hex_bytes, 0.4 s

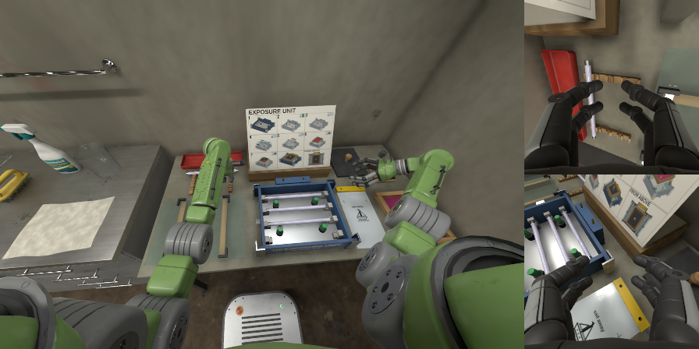R 410 600 489, -69 64 33, 43 0 90, 62, tips 18 -39 146, 18 39 147, -18 39 147, -18 -39 147. L -164 658 534, -2 94 33, 7 34 -94, 25, tips 19 21 147, 18 -20 146, -18 -21 147, -18 20 146. Base. Camera 770, 0 78 63, 100 0 0

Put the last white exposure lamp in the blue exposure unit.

80080080080080080081E80080080080080080080080080080080080049D5FEA5F8407F2808CCA800800800800800800800800800800800800800800800
